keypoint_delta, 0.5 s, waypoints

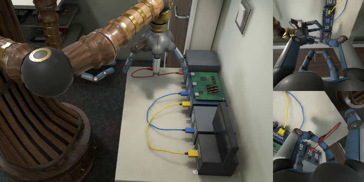R 75 581 721, 0 100 0, 5 0 100, 6, tips 0 -13 161, 116 0 177, 0 13 161, -116 0 177. L -98 542 730, 100 3 -5, -6 71 -70, 48, tips 0 34 179, 34 0 178, 0 -34 178, -34 0 179. Camera 679, 0 69 72, 100 0 0

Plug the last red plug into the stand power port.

R500500499499501507499501494t500511492i500500500m500484487r500500500 L573497496500513506501494497t500499500i499500500m500501500r501500500
